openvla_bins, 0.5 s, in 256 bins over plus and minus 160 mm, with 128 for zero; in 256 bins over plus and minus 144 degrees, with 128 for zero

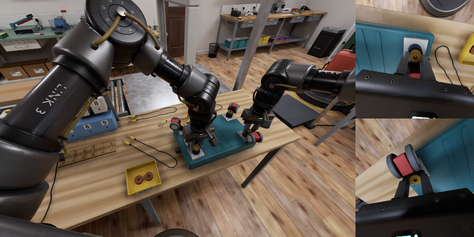R 331 58 646, 0 71 70, -100 1 -1, 25. L 77 117 588, 0 71 70, -96 18 -19, 26. Base. Camera 602, 0 -71 -70

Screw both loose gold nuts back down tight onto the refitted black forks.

125 128 129 128 144 144 93 130 128 128 128 142 142 94 128 128 128
